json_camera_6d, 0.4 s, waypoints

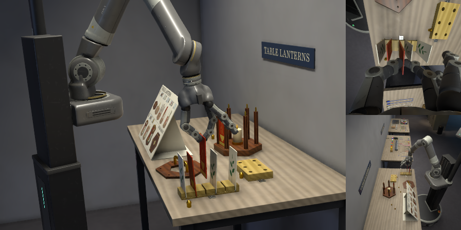R 96 67 1459, 19 95 25, 96 -23 16, 0, tips 0 -12 175, 30 105 172, 0 9 178, -30 104 172. Base. Camera 614, -6 -97 -23
{"arm": {"position": [0.096, 0.067, 1.459], "rotation": [-0.215, -0.210, 0.954, 0.958, -0.233, 0.165], "gripper": 0.000, "thumb": [0.000, -0.012, 0.175], "index": [0.030, 0.105, 0.172], "middle": [0.000, 0.009, 0.178], "ring": [-0.030, 0.104, 0.172]}, "base": [0.000, 0.000, 0.000]}

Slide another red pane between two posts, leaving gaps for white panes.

{"arm": {"position": [0.096, -0.014, 1.452], "rotation": [-0.184, -0.210, 0.960, 0.966, -0.220, 0.137], "gripper": 0.000, "thumb": [0.000, -0.002, 0.171], "index": [0.030, 0.098, 0.176], "middle": [0.000, -0.007, 0.170], "ring": [-0.030, 0.096, 0.176]}, "base": [0.000, 0.000, -0.001]}
